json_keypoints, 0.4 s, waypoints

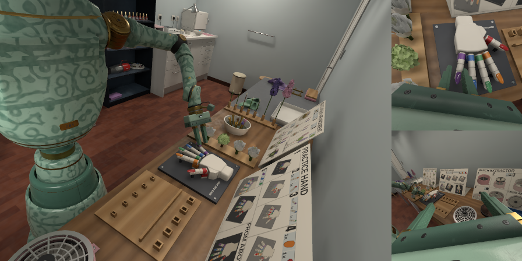R 370 -356 362, 69 70 -20, 72 -70 5, 110. L 457 388 72, 57 -15 -81, -27 -96 -2, 24. Base. Camera 802 -255 572, -44 73 -53, 78 60 18
{"right": {"points": [286.9, -439.6, 385.1, 323.2, -310.8, 358.3, 416.3, -401.2, 364.8]}, "left": {"points": [388.2, 406.2, 168.9, 450.7, 367.2, 71.6, 462.7, 409.3, 72.3]}, "base": [0.0, 0.0, 0.000]}

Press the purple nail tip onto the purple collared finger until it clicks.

{"right": {"points": [286.6, -439.6, 384.8, 322.8, -310.8, 358.0, 416.0, -401.2, 364.5]}, "left": {"points": [389.1, 410.9, 155.4, 451.5, 372.1, 58.1, 463.4, 414.2, 58.8]}, "base": [0.0, 0.1, 0.000]}
